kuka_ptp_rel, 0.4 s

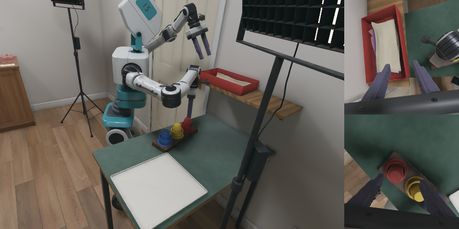R joints 88 56 -78 118 -88 99 77, 400 -236 165, 2 -1 -100, -25 -97 1, 90. L joints 125 -11 -68 54 90 -102 9, 477 -128 490, 44 -19 -88, -80 -54 -28, 55. Torso joints 333. Base. Camera 120 -1281 723, 14 87 -48, 99 -12 8

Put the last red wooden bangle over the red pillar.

R: PTP_REL {A1 3.78, A2 9.06, A3 3.49, A4 -1.78, A5 1.94, A6 5.96, A7 -1.35}
L: PTP_REL {A1 -0.02, A2 0.08, A3 0.01, A4 0.12, A5 0.01, A6 0.00, A7 0.04}
